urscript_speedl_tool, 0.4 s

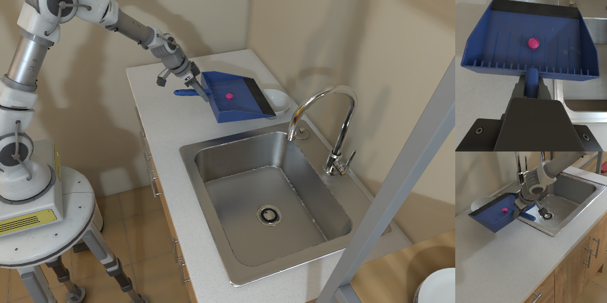R -51 722 990, 50 85 16, 29 1 -96, 22. Camera 1768, 3 71 70, 100 -4 0

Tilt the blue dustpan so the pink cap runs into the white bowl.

speedl(in_tool([0.066, -0.001, -0.059, 0.00, -0.45, 0.00]), a=5)
rq_move(255)
